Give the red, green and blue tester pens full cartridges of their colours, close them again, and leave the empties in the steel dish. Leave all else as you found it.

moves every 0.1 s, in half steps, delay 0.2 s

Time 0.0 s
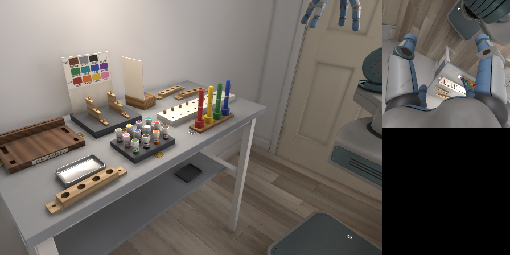C529 R621521483500600500418500443161t500407658i593500658m500593658r407500658e669483436

hold
B502500504
B507500516
B515500533
B521501548
R496500500 B526501558
B529502564
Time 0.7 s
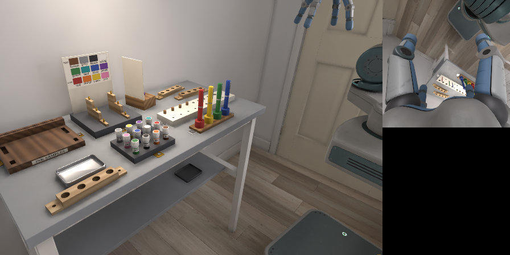C529 R609521484500600500424500435161t500407658i593500658m500593658r407500658e662483441

B531502568
B531502567
R500500500 B530502562
B526501555
B521501544
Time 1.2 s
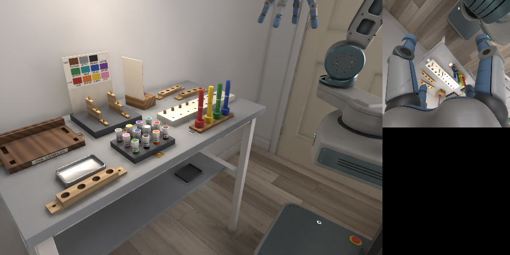C529 R577521479500600500443500418161t500407658i593500658m500593658r407500658e638483452

B514501531
B507500516
R503500501
hold
hold
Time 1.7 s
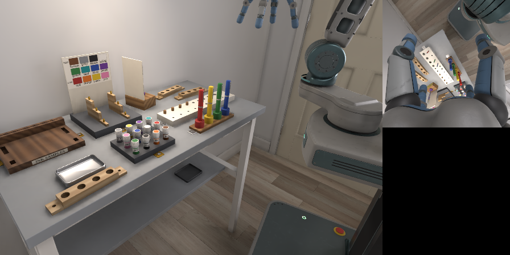C529 R564521475500600500451500413161t500407658i593500658m500593658r407500658e628482454

R500500500
hold
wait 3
R497502499500504500500
R490504498500512500500
R482510495500522500500e484502488
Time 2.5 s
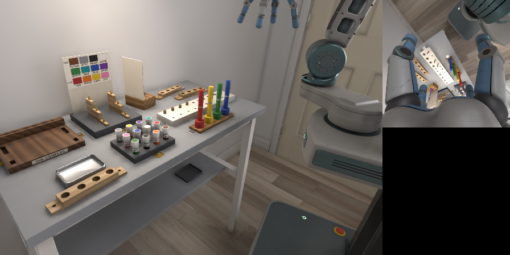C529 R565521476500600500451500413161t500407658i593500658m500593658r407500658e628483454

R476516491500530500500e476504476
R472518486500540500500e472504471
R468520482500548500500e469504465
R468524477500552500500e467504460
R467526471500554500500e468504453
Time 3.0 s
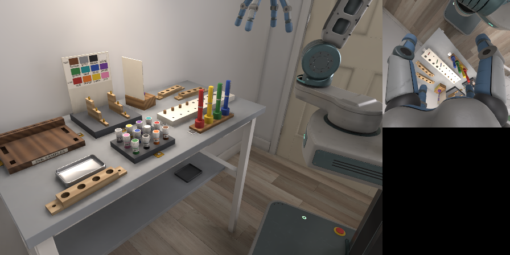C529 R559525473500600500428500430161t500407658i593500658m500593658r407500658e622483448

R472526466500554500500e471504449
R476526465502552499500e475504448
R481522467502548499500e480506450
R484520470500542500500e484506455
R491516475500532500500e490504463
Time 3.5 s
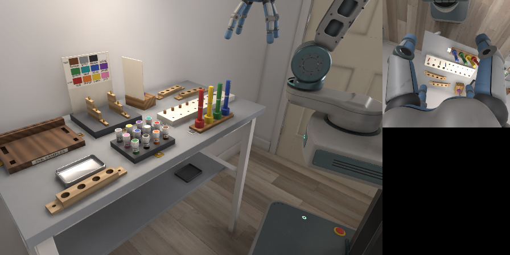C529 R551532465500600500404500473161t500407658i593500658m500593658r407500658e614484435

R495510483500522500500e495502474
R498504490500512500500e498500486
Re500500496
hold
hold
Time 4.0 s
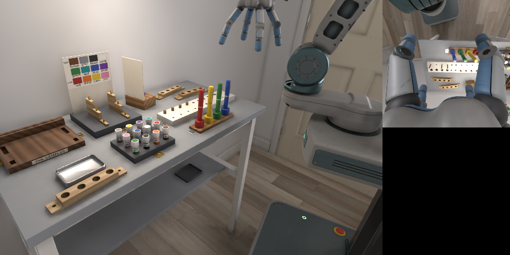C529 R549535459500600500400500496161t500407658i593500658m500593658r407500658e613485429

hold
R492508501t500508500i492500500m500492500r508500500
R485516500t500512500i488500500m500488500r512500500
R480520500t500511500i489500500m500489500r511500500
R482518499t500511499i490500499m500490499r510500499
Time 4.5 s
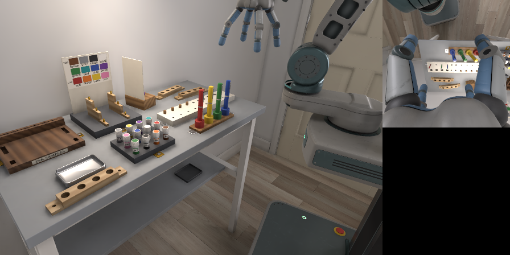C529 R548536460501600500400501496158t500412658i589500658m500589658r411500658e612485429

R482518499t500511500i489500500m500489500r511500500
R482518499t500511500i489500500m500489500r511500500
R480518500t500512500i489500500m500489500r511500500
R482518499t500511500i489500500m500489500r511500500
R483518501t500511500i489500500m500489500r511500500
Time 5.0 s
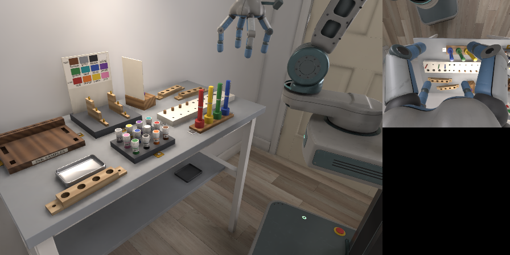C529 R543542459501600500400501496118t500433658i570500658m500570658r430500658e608483431

R483518501t500512500i489500500m500489500r511500500
R483518501t500512500i489500500m500489500r511500500
R482520499t500512500i488500500m500488500r512500500
R484520498t500512500i488500500m500488500r512500500
R487520499t500512500i488500500m500488500r512500500
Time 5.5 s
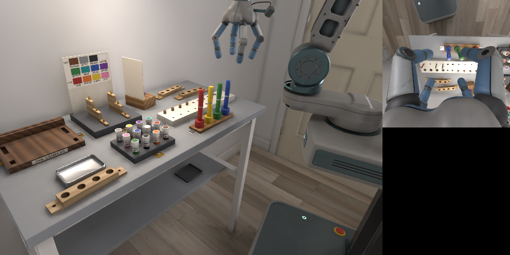C529 R538546459501600500400501496087t500450658i555500658m500555658r445500658e605482432

R489522500t500513500i487500500m500487500r513500500
R491522500t500513500i487500500m500487500r513500500
R496522500t500513500i487500500m500487500r513500500
R498522501i487500500m500487500r513500500
R498522501t500506499i487500499m500487499r513500499
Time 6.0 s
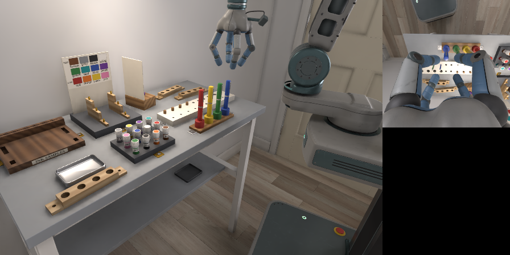C529 R535553459501600500400501496047t500470658i536500658m500536658r464500658e602482433

R500520500t500506498i492500497m500492497r508500497
R500512500t500518492i477500488m500477488r523500488
Rt500504498i492500497m500492497r508500497
Rt500509496i483500492m500483492r517500492
Rt500493504i509500505m500509505r491500505
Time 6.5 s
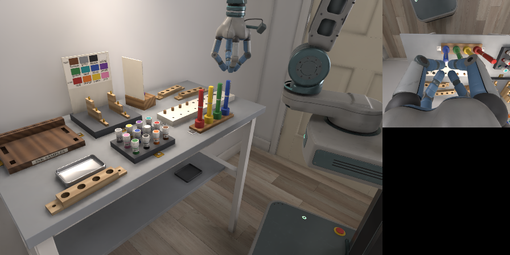C529 R535557459501600500400501496008t500487653i514500652m500514652r486500652e601482433

Rt500501500i498500500m500498500r502500500
Rt500492503i510500505m500509505r490500505
Rt500494503i507500504m500507504r493500504
hold
Rt500498501
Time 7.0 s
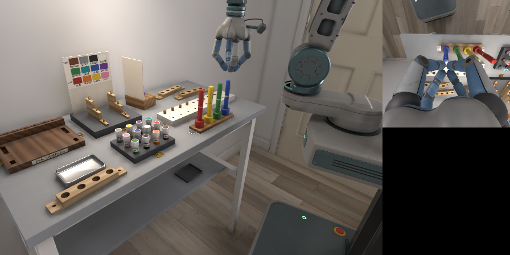C529 R535557459500600500400500496015t500482656i517500655m500516655r483500655e601482433

hold
hold
R502522499
R502544499
R502552499
R502548499
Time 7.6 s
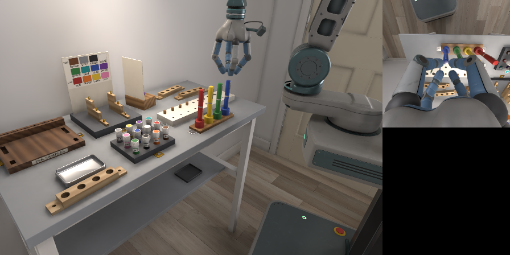C529 R535562459501600500400501496024t500479657i521500657m500521657r479500657e600481433

R501538502
R501526502
R500512500
hold
hold
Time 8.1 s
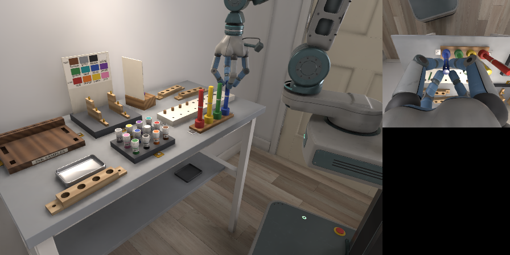C529 R535571459501600500400501496024t500479657i521500657m500521658r479500657e598481434

hold
Rt500505500i495500500m500495500r505500500
hold
Rt500505500i495500500m500495500r505500500
Rt500505500i495500500m500495500r505500500
Rt500501500i495500500m500497500r500500499
Rt500502499i498500499m500498499r503500499
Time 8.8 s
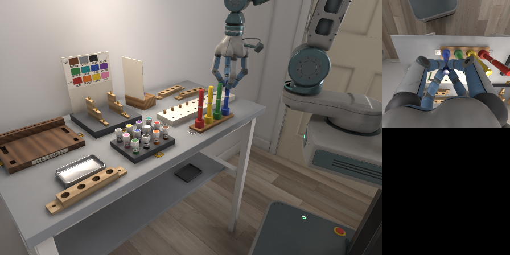C529 R535571459500600500400500496015t500483658i517500658m500517658r482500658e598481434

Rt500511494i485500491m500484491r517500491
Rt500518490i475500484m500474484r528500484
R500500500500514500500t500518489i474500483m500473482r528500482
R500500500500540500500m500473483r527500483
R500496500500544500500t500517490
R500488500500524500500
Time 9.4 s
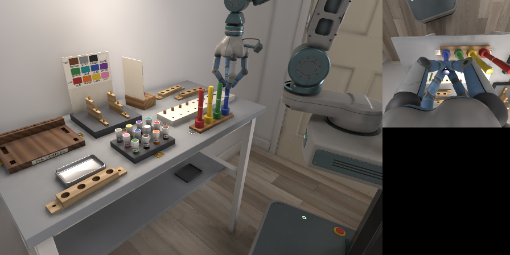C529 R535571459500600500400500504010t500486657i514500657m500515657r485500657e598481434

R500484500t500519489i472500481m500470480r530500480
R500484500t500517491i475500484m500474483r527500483
R500486500500500500500
R500490500
R500494500
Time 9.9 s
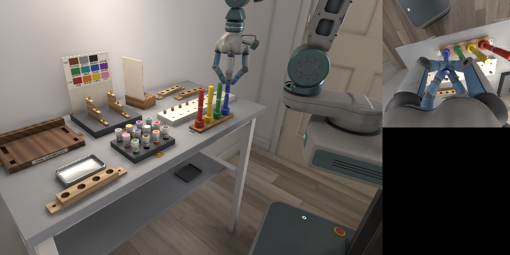C529 R535567459500600500402500520010t500486657i514500657m500515657r485500657e599481432

hold
hold
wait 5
R500476500
R500452500
R494444501500498500500
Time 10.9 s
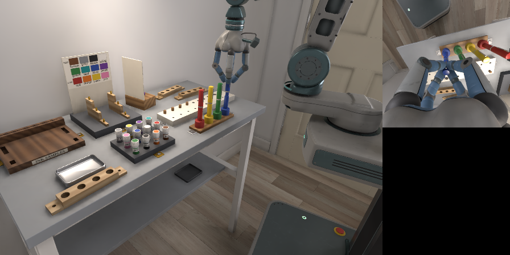C529 R535567459500600500402500520010t500486657i514500657m500515657r485500657e599481432

R480450500500496500500t500519489i472500481m499470480r530500480
R455482498500490500500t500521487i469500478m499467477r533500477
R435514496500484500500t500523485i466500474m499464473r536500473
R418534497500480500500t500521487i468500478m499467477r533500477
R410542499500480500500t500522486i467500476m499466475r535500475
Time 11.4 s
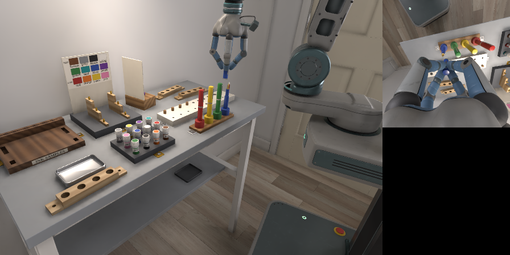C529 R530555459500600500401500516010t500486657i513500657m500515657r485500657e597481433

R411552498500480500500t500523485i466500474m499464473r536500473
R422562497499482503500m499464473
R453574497499488503500m499464473
R480580500
R496570500
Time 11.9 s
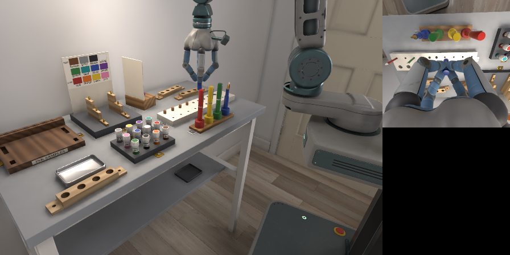C529 R507570458501600500400501497009t500486656i513500657m500515657r485500657e571483439

R500554500
R503536501
R501524502501500502500
R502512499t500518490i472500481m499470480r530500480
R502504499t500516491i475500484m499473483r527500483
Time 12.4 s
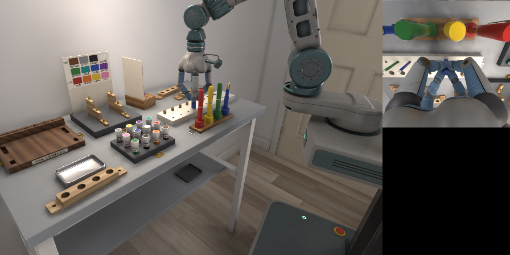C529 R505585458501600500400501496009t500486656i513500657m500515657r485500657e566485441

R500502500t500517490i474500482m499472481r529500481
Rm499472481
Rt500520488i470500479m499468478r532500478
Rt500522487i467500476m499466475r535500475
Rt500523485i466500474m499464473r536500473
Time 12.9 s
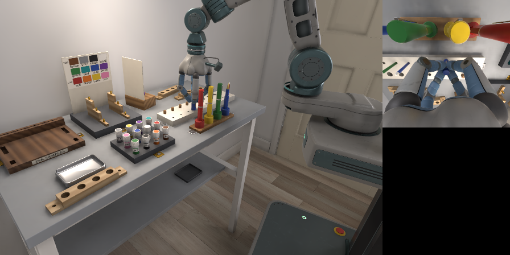C529 R505586458500600500400500496009t500486656i513500657m500514657r485500657e566485441

Rm499464473
Rt500523486m499464474
Rm499464473
Rt500517490i473500482m499472481r528500481
Rt500506497i490500495m500490495r510500495
Rt500499500i501500500m500501500r499500500
Rt500497500i503500500m500503500r497500500
Rt500496500i505500500m500505500r496500500
hold
Rt500498500
Rt500498500i502500500r498500500
R500496500i502500500m500501500
R500476500
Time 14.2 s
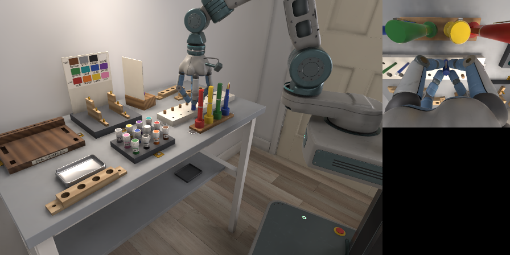C529 R505586458500600500400500496020t500481657i519500657m500520657r480500658e566485441

R500450500t500499501
R502426499500504500500
R504416500498514501500
R516434502496546502500
R528462503495578502500
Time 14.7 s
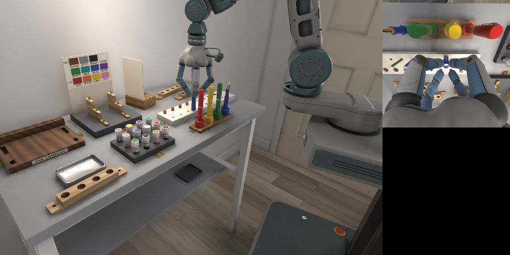C529 R505577458500600500400500497023t500479658i521500657m500521657r479500658e570484440

R534482502492594501500
R536490502490598502500
R534492502489600500500
R534492502488600499500
R534494502487598499500
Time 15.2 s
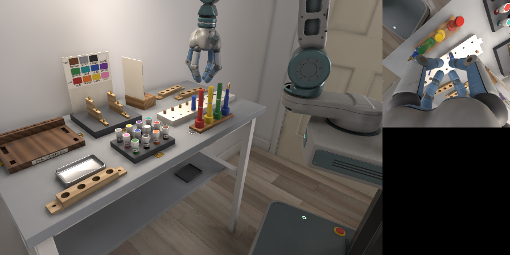C529 R512566458496600496421499562023t500479658i521500657m500521657r479500658e580481436

R534494502486598498500
R534492502485598496500
R534492502485598496500
R536494502482596495500
R534494502482596493500
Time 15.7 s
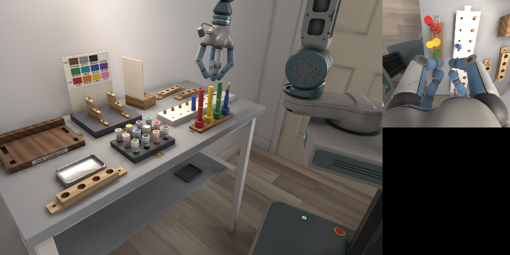C529 R521564459490599490503510599023t500479658i521500657m500521657r479500658e587481430

R532492503481596491500
R533492501480596489500
R534494502480592489500
R529502502481584491500
R521530502486558493500
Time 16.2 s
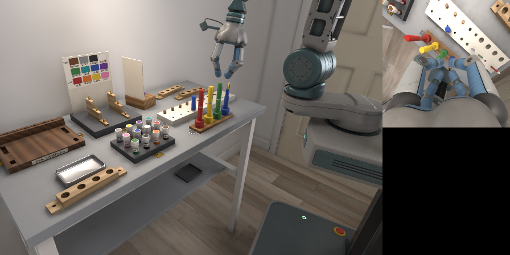C529 R531562459485597484585521548023t500479658i521500657m500521657r479500658e592481424

R511556500491532495500
R504556500
R503542501
R501532502
R500526500
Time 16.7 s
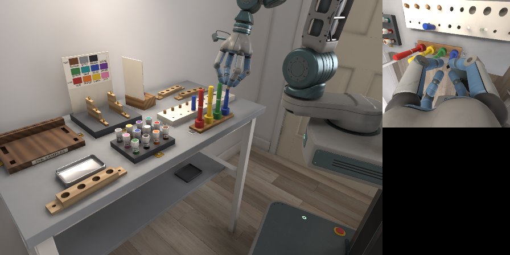C529 R535571459482596481597520511023t500479658i521500657m500521657r479500658e591481424

R500514500
hold
hold
R500498500500498500500t500506500i496500501m500495500r505500500
R500498500500496500500
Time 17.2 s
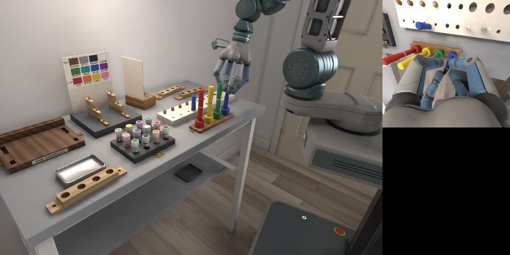C529 R535576460482597481597520512023t500479658i521500657m500521657r479500658e589481426

R500500500501496502500t500506500i495500500m500495500r505500500
R500500500501496502500t500506500i494500500m500495500r505500500
R500500500501494502500t500506500i494500500m500495500r505500500
R500500500503490501500t500501500i499500500m500497500r505500500
R500500500504478505500t500500499i500500499m500500499r503500500
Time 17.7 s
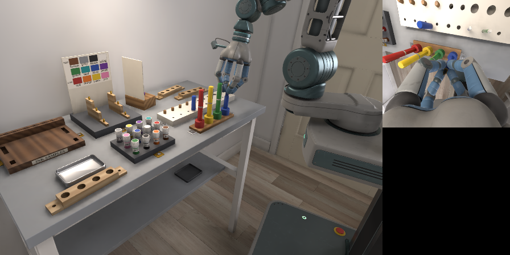C529 R535576459482597481597521515010t500486658i516500658m500515658r485500658e590481426

R500500500508460508500t500509495i488500494m500490494r509500495
R500500500512432512500t500515492i479500489m500481489r516500490
R500500500516410517500t500518490i475500485m500476486r522500485
R500500500518400521500t500518490i475500485m500475485r522500485
R500498500518398521500r522500486
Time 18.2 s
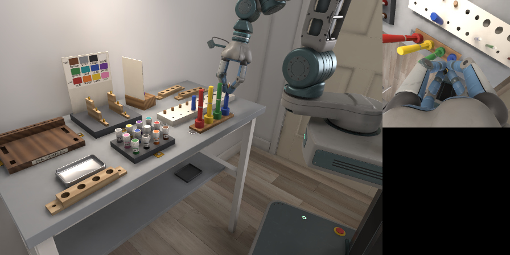C529 R535576459483597481580525554007t500488658i513500658m500514657r488500657e590481427

R500498500518398521500m500476486
R498498501518398521500
R498498501518398521500e509502509
R498498501518398521500
R497498499518398521500
